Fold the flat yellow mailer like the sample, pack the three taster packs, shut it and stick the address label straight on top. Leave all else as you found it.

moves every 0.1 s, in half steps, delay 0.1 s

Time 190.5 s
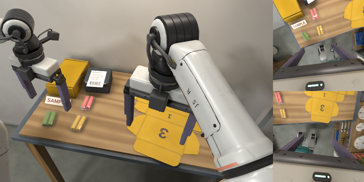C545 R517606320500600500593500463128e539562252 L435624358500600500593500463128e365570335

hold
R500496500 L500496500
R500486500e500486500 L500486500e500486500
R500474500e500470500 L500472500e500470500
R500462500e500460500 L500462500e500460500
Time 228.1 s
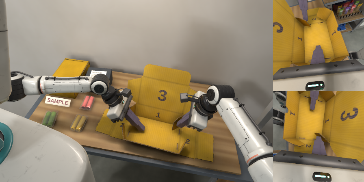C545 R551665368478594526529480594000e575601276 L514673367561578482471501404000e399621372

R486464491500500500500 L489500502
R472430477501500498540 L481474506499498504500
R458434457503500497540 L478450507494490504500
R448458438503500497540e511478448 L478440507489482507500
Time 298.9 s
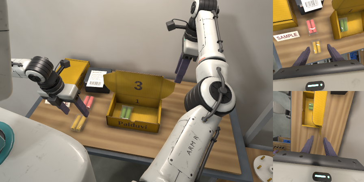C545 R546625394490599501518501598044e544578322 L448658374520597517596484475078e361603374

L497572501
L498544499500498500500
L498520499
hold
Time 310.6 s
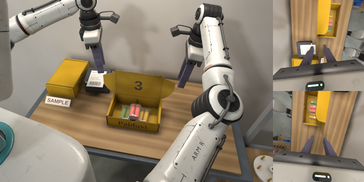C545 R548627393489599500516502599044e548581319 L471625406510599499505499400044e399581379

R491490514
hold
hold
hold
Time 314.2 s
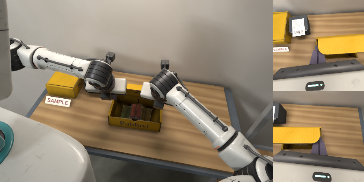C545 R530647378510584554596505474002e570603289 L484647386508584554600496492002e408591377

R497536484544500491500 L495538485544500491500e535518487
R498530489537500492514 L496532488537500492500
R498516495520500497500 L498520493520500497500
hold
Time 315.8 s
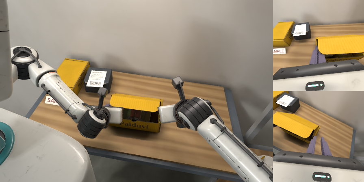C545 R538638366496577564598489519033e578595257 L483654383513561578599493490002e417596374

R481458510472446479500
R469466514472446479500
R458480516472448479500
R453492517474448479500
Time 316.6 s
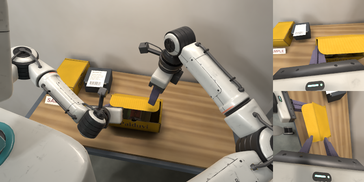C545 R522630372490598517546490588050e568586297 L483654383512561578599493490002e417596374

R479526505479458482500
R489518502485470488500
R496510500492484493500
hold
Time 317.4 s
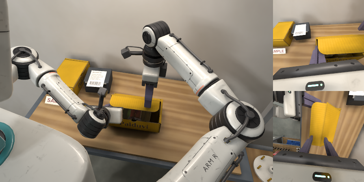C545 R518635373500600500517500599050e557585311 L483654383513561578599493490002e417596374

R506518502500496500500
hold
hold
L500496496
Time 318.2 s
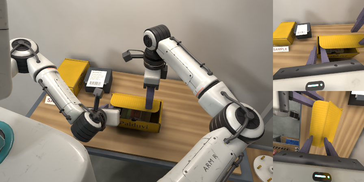C545 R519638373500600500514500599050e558586311 L481648375513561578599492489016e420589373

L445486550484502498500e410428524
L473480590470506493500
L499476606465508491500
L522478608465510491540
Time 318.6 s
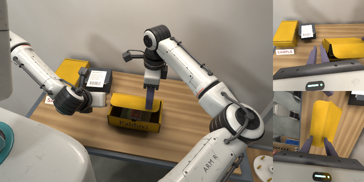C545 R519638373500600500514500599050e558586311 L471645388518571568598487488016e401575378

L552492594467510492540
L577514574467510490540
L594536546467512490532
L602550523467512490500
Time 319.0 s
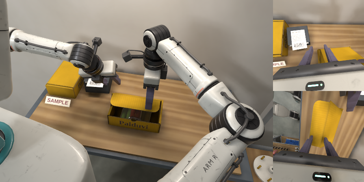C545 R519638373500600500514500599050e558586311 L484645408528585545596477485056e389577379

L605558509467510490500
L604562502467510492500
L591572491467510492500
R500502500 L573580480467510490500
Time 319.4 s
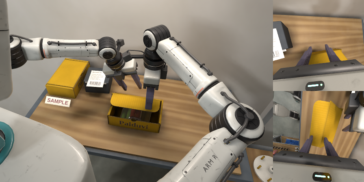C545 R519638373500600500514500599050e558586311 L508659410537591516593465486060e412593376

R500508500 L541570477467510490500
R499514502504500501500 L512550474469510491500
R501520503520500499500 L500526483481508493500
R502522505536500494500 L501510492
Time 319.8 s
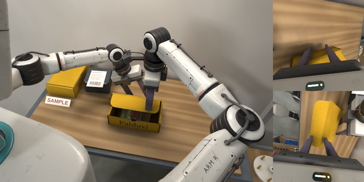C545 R519640373500600503514497599051e558587310 L513670407543590495589456488060e419602372

R501522509541500492500e539514446
R501522513536500494500
R502520518513498499500
R501520520490500503500
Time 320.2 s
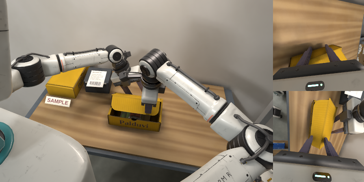C545 R519644375505595530513470594051e566590300 L513670406544590494589456487060e419603372

R502522524480500503500
R501522522480500503500
R501514513489500502500
R500508504499500502500
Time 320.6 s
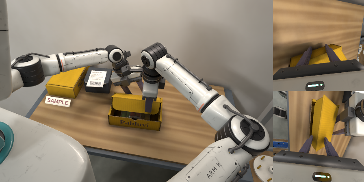C545 R519648379503599517514483598051e561591307 L513670406544590494589456487060e419603372

R501520496513500499500
R501534492525500496500
R500540487534500495500
R499536487536502494500
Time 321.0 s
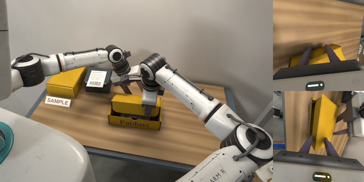C545 R519652378504595530513470595052e564594303 L513670406544590494589456487060e419603372

R500524489522500498500
R500510496506500500500
hold
hold
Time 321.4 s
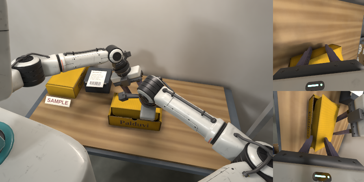C545 R519656377506590544513456589052e568598294 L513670406544590494589456488060e419603372

R500510489475500504503
R499516480453498506500
R498518482448498508500
R498520489450500507500
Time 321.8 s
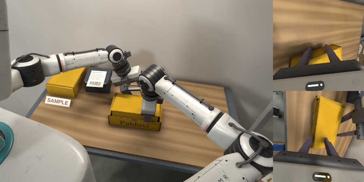C545 R519657374503597523513476596055e566596299 L513671406544590494589456487060e419603372

R498520493456500505500
R499520497464500504500
R499514497480500503500
hold
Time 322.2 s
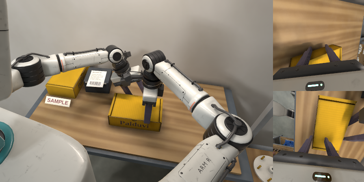C545 R519660374499600495513505599054e557596311 L513670406544590494589456487060e419603372

hold
R515478506503500510475e514486486 L503456510505478493500e460470521
R533442514506500519500 L504408518510458485500
R561436531510500525500 L505388527511450481500
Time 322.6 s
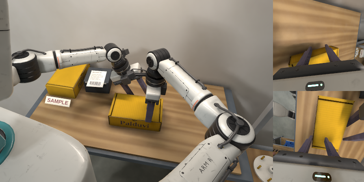C545 R521657375494600496513505599055e557595311 L514664408547588502588453496060e416600374

R586464545512500526500 L511390538512446479482
R571488537508502518500 L488414538514442480500
R530498516 L445446522514442480500
L411474499513446477500
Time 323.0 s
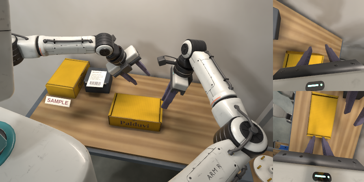C545 R536650382479598502513501599030e561593307 L512643415553578533575439525060e404588378

L396498476510448478500
R500500500e501500498 L394512463512448479500e429542501
Re503496497 L389514459514446480500e445584494
L389512461512444479500e463610484
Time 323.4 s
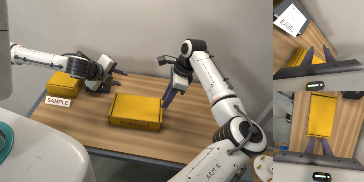C545 R535649382479598502513500599030e561593307 L489642409546565561550424543042e385591380

L392512464512446479500e474624471
L401516474513448481500e485642454
L411528499513444481500e499654434
L426534515511448483500e505632429
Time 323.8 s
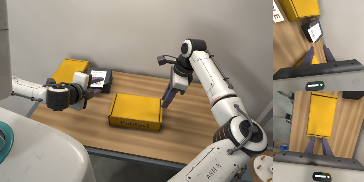C545 R535649382479598502513500599030e561593307 L466644402527551581518414548042e378617374

L458524510505470491500e504572455
L488510504503490499500
L499504502
hold
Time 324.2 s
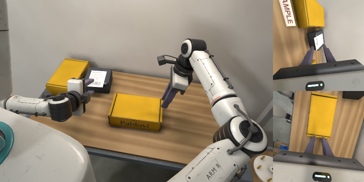C545 R535649382479598502513500599030e561593307 L458648404514546587503411546042e378635364

hold
hold
L505518527e494514487
L508534554e489528477
L505530549e491524479
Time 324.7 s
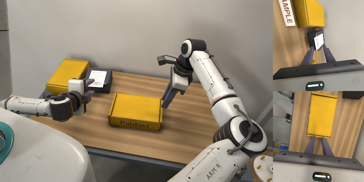C545 R535649382479598502513500599030e561593307 L459650407514546587503411546042e378636363

L504516529500502500460e495514485
R500500500502500501500 L504508512500502500460
L503502503500500500460
L500500500500500500470
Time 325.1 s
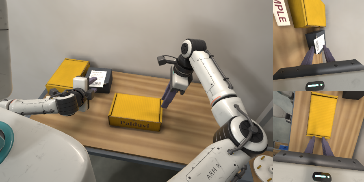C545 R535649382479598503513500599030e561593307 L460654414515547587504412547030e377639359

hold
hold
L498500499
L498480499e507510492
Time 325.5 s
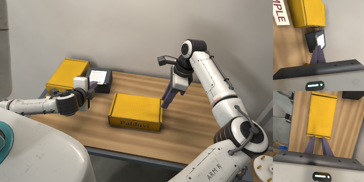C545 R535649382479598503513500599030e561593307 L460654414515546588503411546000e377639360

L499456497e518520485
L499442497e527522484
R500498500 L503438499500502500500e529520485
L512444492500518500500e513518483
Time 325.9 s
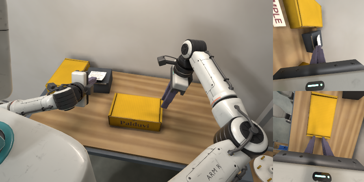C545 R535649382479598503513500599030e561593307 L460646414515547587503412547000e380643357

L523452485500534500500e482506491
L534466477502548501500e454490502
L545478470502558501500e435480508
L549490465500562500500e429476508
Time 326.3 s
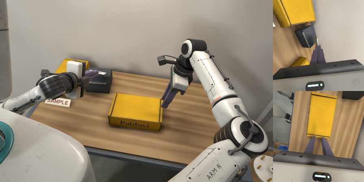C545 R535649382479598503513500599030e561593307 L465635411535547581515412545000e378644356

L550496463499564497500e431470506
L551500461498564499500e438462511
L550500463500564500500e453456519
L552500464500564500500e468454524
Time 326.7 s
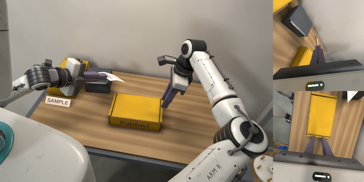C545 R535649382479598503513500599030e561593307 L476634403568547556534412533000e364637357

L550502463498564499500
L549500465498562499500
L550502468500562500500
L552504468500564500500
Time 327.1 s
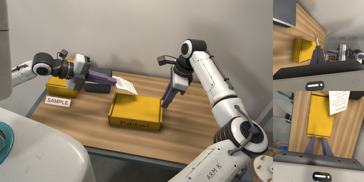C545 R535649382479598503513500599030e561593307 L487634395586547518546412514000e361628363

L552504468498560499500
L552512470499540497500
L547520477501518498500
L528516487
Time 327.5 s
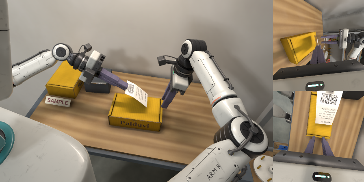C545 R535649382479598503513500599030e561593307 L499635389587547481547412495000e376626369

hold
hold
hold
hold
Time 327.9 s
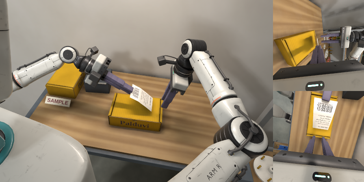C545 R535649382479598503513500599030e561593307 L502637387586547480546412494000e379627369

L497526501
L495552502
L486558503
R494502500 L478552502
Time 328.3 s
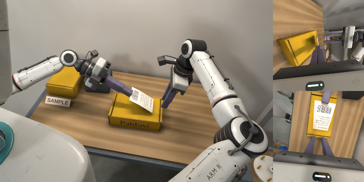C545 R535649382479598503513500599030e561593307 L502643387586547480546412494000e378629368

R464508506 L475546504
R430516510 L480538503
R421530511 L489526502
R432540511 L496516500
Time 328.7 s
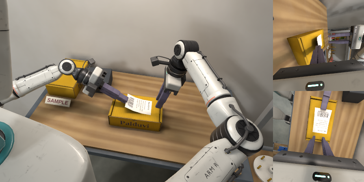C545 R527651383479598503513500599030e559594309 L497653388586546480546412494000e375634364

R459540506500502500500 L500508500
R487532501
R500518500
L500500500500500500513
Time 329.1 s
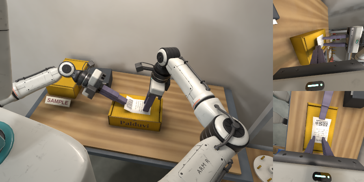C545 R518659385480598503514500599030e556599312 L496656388586546480546412494000e374635363

hold
hold
hold
L500500500499502502500
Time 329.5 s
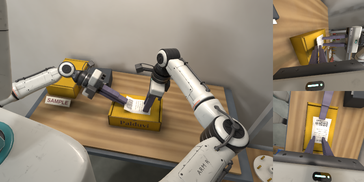C545 R517659385479598504514499599029e556599312 L496656388586546480546412493014e374635363

hold
R502502501 L495498502500500500500
R502494501e502486501 L473488505
R496484500e498486506 L449474505500500500540
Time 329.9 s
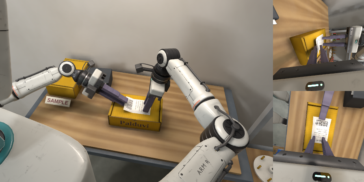C545 R517659385479598503514499599030e556599312 L496655388586547480547412493013e374634363

R466482506e486494516 L442446483500500500540
R437494509e476500525 L446422461500500500540
R453510506e483504517 L448412451500500500540
R484520503 L453416455498502499540
